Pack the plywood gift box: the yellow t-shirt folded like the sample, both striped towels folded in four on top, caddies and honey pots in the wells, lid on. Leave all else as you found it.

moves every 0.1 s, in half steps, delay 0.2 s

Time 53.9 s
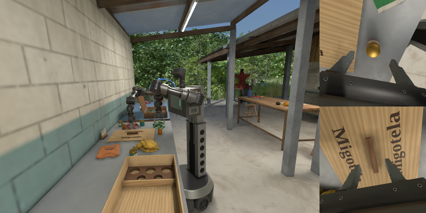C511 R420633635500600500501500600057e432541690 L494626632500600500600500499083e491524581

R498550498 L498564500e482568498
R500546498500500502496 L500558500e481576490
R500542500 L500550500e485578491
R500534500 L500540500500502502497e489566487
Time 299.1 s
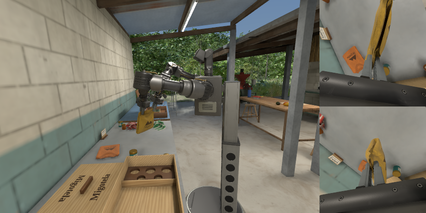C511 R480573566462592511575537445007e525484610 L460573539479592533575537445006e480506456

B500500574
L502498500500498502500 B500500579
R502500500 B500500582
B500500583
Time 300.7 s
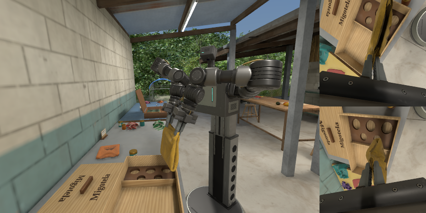C511 R512573452470592475588537530007e502484515 L523573420460592502588537530005e602506389

B500500561
L498500502 B500500556
R498498502 B500500549
B500500543
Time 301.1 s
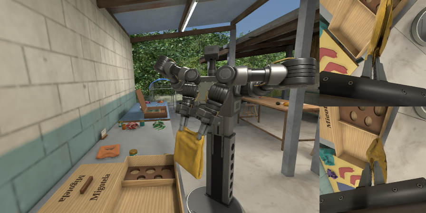C511 R530573437475592470581537545007e508484496 L546573407461592494581537545005e630506391

L498498502 B500500537
R498500504 B500500531
L498498502 B500500524
B500500516
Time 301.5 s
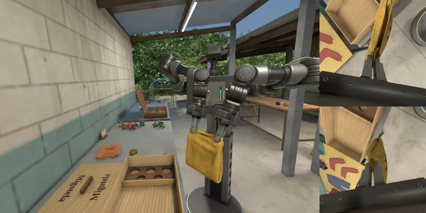C511 R541573429478592468576537553007e513484488 L560573402462592490576537553005e643506394

R498500502 L496500502 B500500509
B502500503
B510500500
B522500499
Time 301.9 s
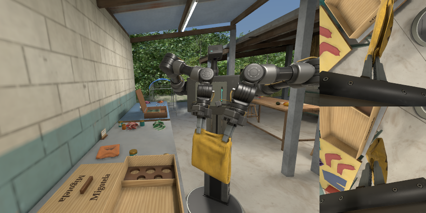C511 R545573427479592467574537557007e515484482 L565573400462592489574537556005e650506396

B535500499
B546500499
B554500499
B560500499
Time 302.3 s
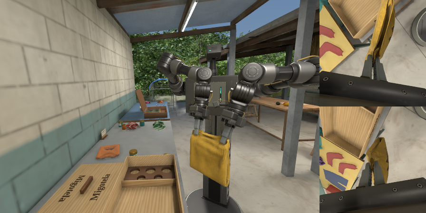C511 R538573417479592466574537556007e508484472 L558573390462592488574538556005e643506385

B565500500
B565500500
B563500500
B558500499
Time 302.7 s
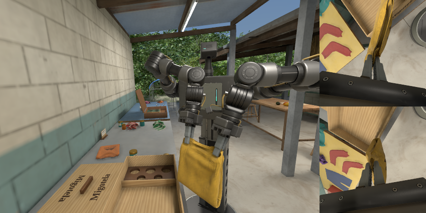C511 R524573397479592467574537556007e496484456 L544573371462592489574537556005e631506369

B552500499
B543500500
B533500500
B520500500
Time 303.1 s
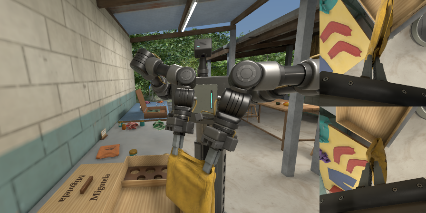C511 R509574376479592467574537556007e479484432 L529574349462592489574537556005e614506345

hold
hold
hold
hold
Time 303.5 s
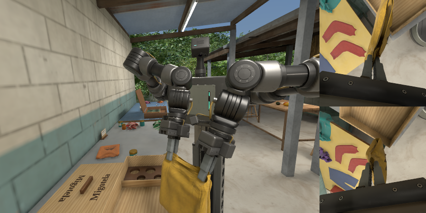C511 R506574372479592467574537556007e476484428 L526574345462592489574537556005e611506341

hold
hold
hold
L502498502
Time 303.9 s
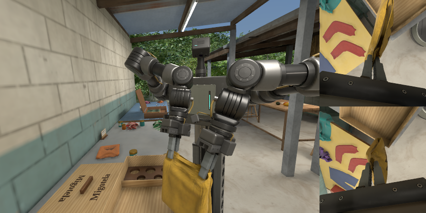C511 R506573372479592467574537556007e477484428 L526573345462592489574537556005e611506341

hold
R500498502
hold
hold
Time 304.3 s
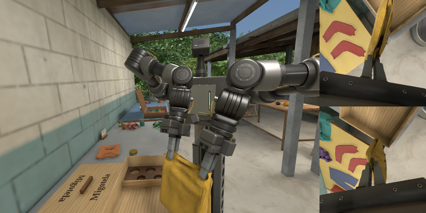C511 R506573372479592467574537556007e477484428 L526573345462592489574537556005e611506341

R500500500
hold
hold
R489500511500496500500 L493500515500496500500
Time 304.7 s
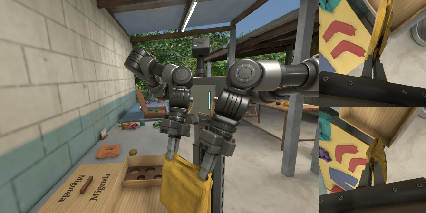C511 R506573372479592467574537556007e476484428 L526573345462592489574537556005e611506341

R476502522502494498500 L481500528502494498500
R458502538504488496500 L467502549504490496500e447470509
R447502551504486496500 L456502564505486494500e426460515
R440502559505484494500 L453502572505484494500e418464518
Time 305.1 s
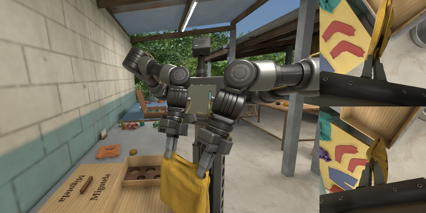C511 R503574375481593467572536560007e470484430 L524573350463592489572536559005e606504341

R442502559507484495500 L453500574504484496500e416476520
R442502557506484497500 L455500572506484497500e415466528
R445502555506482497500 L455502570506484497500e414462534
R442502557506484497500 L457502568507482495500e414468538
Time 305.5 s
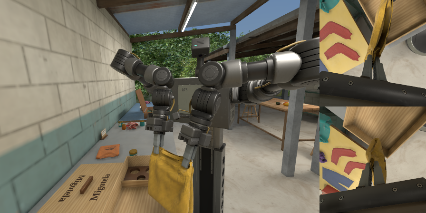C511 R492574385487594468567532567007e458483437 L515574362467594488567532567005e594499344

R440502559507484495500 L455502572505482494500
R440502559507484495500 L453502574505484494500
R442502557505484494500 L453502572506484497500e421480547
R445502555506484497500 L455502570506484497500e427470553
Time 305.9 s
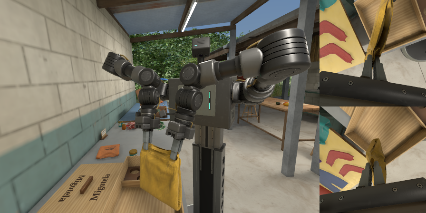C511 R480574398494595471559527576007e440484452 L506574377472595488559527576005e573492353

R445502555506484497500 L457502568506484497500e428474557
R447502555506484497500 L461502571504484496500
R449502553506482497500 L461502571504484496500
R459504546506480497500e464510563 L470504567506480497500
